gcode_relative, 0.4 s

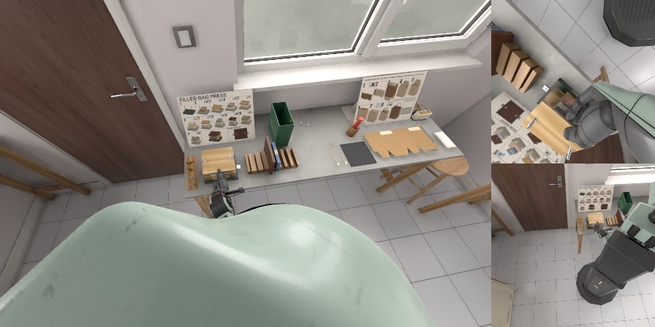R 359 382 834, 65 76 -7, -3 -7 -100, 14, tips 19 39 149, 31 73 150, 8 72 150, -13 48 78. Base. Head 34 60. Camera 85 38 1661, 42 28 -86, 56 -83 0

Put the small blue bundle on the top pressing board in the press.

G91 G1 X-16.6 Y-15.6 Z2.9 A0.0 B0.0 C0.0 S14.0
M100 (ring) 0.0 -0.2 0.9
